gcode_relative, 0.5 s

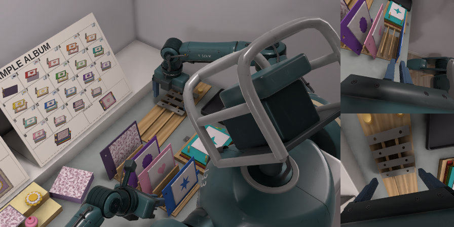R 561 -330 56, 1 1 -100, -98 -18 -1, 110. L 296 18 101, -7 -72 -69, -97 -10 20, 14. Base. Camera -147 456 1037, 48 -53 -70, -74 -67 0

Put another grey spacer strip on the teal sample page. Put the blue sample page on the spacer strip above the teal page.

T1 G91 G1 X-0.5 Y0.6 Z-29.1
T2 G91 G1 X-4.2 Y-27.8 Z-28.0 A0.0 B0.0 C-0.3 S13.6
